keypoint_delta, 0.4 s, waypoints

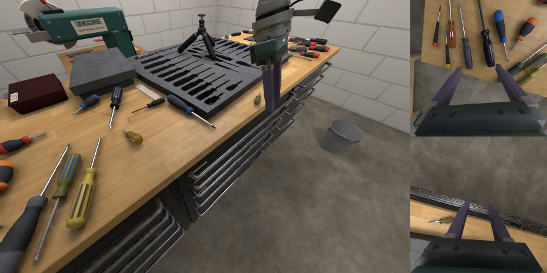R 172 203 293, 29 93 -23, -59 -2 -81, 43. L -414 160 -68, -3 100 8, 38 -6 92, 80. Camera 283, 0 76 66, 100 0 0

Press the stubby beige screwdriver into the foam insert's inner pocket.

R484507510509492545561493523 L500500500
